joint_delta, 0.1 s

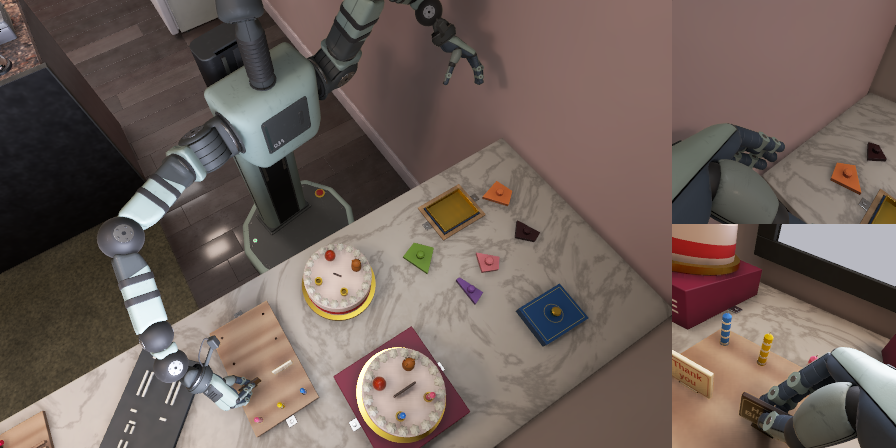R joints 124 67 24 70 9 -33 -44, 557 -475 63, 8 51 -86, 99 -15 0, 0, tips 13 30 104, 22 42 105, 6 43 105, -8 34 53. L joints 160 6 -92 133 -73 -7 24, 336 447 265, 59 -48 -66, -52 -84 15, 81, tips 13 10 103, 18 -89 104, 3 -89 105, -11 -90 102. Torso joints 676. Base. Camera 799 -333 1133, -37 25 -90, 64 77 -5

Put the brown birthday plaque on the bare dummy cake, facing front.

R577513487541566525494500t502519492i495490495m499491495r500500498 L500501500500500500499500 B500500500
